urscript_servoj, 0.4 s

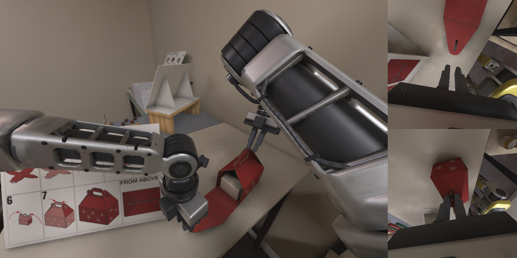R joints 123 -5 122 89 -125 -91 4, 399 -375 161, -14 37 -92, -94 -33 1, 12. L joints 105 -1 -102 106 101 -75 -148, 294 -75 92, 0 0 -100, -94 -33 0, 13. Torso joints 447. Base. Head -22 29. Camera 124 -34 447, 81 -33 -48, -38 -93 0
servoj([2.1431, -0.0948, 2.1223, 1.5572, -2.1818, -1.5803, 0.0659]) # right
rq_move(226) # right
servoj([1.8334, -0.0088, -1.7824, 1.8475, 1.7711, -1.3007, -2.5744]) # left
rq_move(225) # left
set_torso([0.447])
set_base([0.000, 0.000, 0.0000])
set_head([-0.3845, 0.5008])

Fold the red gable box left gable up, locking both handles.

servoj([1.8347, -0.0021, -1.7937, 1.8578, 1.7695, -1.2915, -2.5731]) # left
set_base([0.000, 0.000, -0.0003])
